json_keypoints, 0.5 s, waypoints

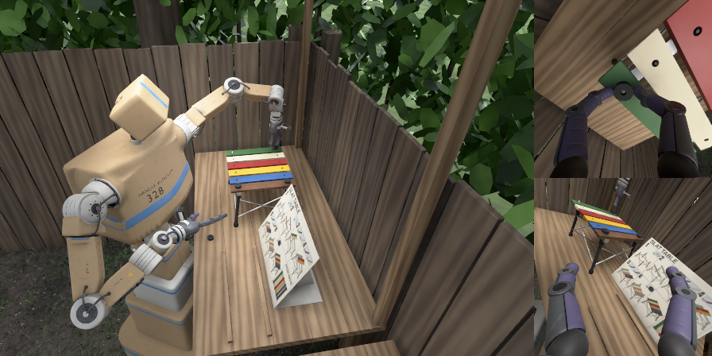R 274 2 292, 23 95 -22, 91 -13 39, 126, tips 0 -74 146, 0 74 147. L 312 655 238, 0 0 -100, -14 -99 0, 28, tips 0 23 146, 0 -22 147. Base. Camera 790 -780 1151, -27 75 -60, 94 35 1
{"right": {"points": [246.7, -111.8, 317.7, 207.7, 11.7, 263.4, 340.9, -7.7, 320.0], "thumb": [0.0, -74.4, 146.1], "index": [0.0, 73.6, 146.7]}, "left": {"points": [311.8, 655.3, 357.5, 308.9, 631.0, 237.6, 315.4, 678.9, 237.5], "thumb": [0.0, 22.8, 146.0], "index": [0.0, -22.1, 146.9]}, "base": [0.0, 0.0, 0.000]}

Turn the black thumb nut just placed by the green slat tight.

{"right": {"points": [246.6, -111.7, 317.7, 207.6, 11.8, 263.4, 340.9, -7.6, 320.1]}, "left": {"points": [313.0, 655.5, 358.3, 308.5, 641.6, 238.3, 317.8, 668.5, 238.2], "thumb": [0.0, 8.4, 140.8], "index": [0.0, -0.8, 138.8]}, "base": [-0.1, 0.2, 0.000]}
